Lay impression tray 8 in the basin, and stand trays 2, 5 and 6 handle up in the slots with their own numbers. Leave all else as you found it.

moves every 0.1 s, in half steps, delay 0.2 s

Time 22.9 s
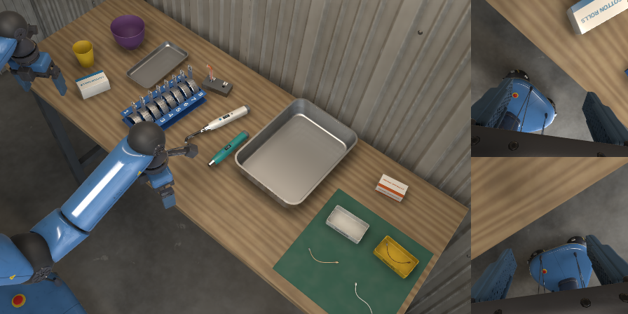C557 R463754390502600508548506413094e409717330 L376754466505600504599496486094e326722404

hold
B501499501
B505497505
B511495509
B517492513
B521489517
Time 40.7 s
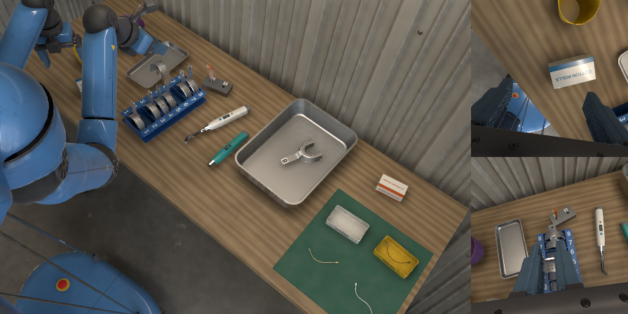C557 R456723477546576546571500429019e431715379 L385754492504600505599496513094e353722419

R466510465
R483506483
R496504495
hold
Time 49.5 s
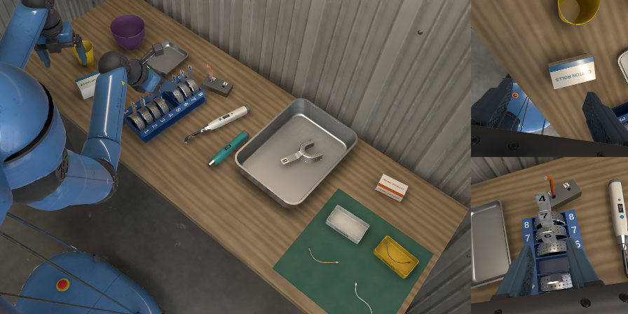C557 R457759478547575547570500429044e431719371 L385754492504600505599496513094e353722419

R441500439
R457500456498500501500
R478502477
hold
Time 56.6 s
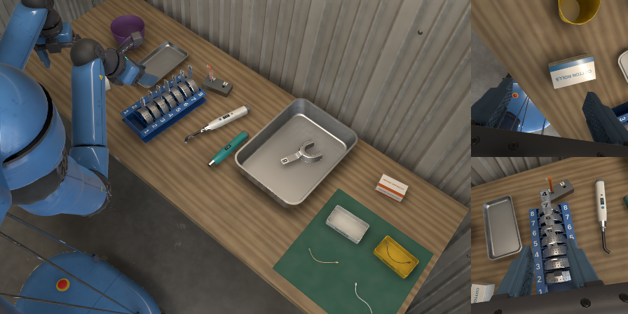C557 R448740469546577545570500429044e429720367 L384754492504600505599496513094e353722419

done
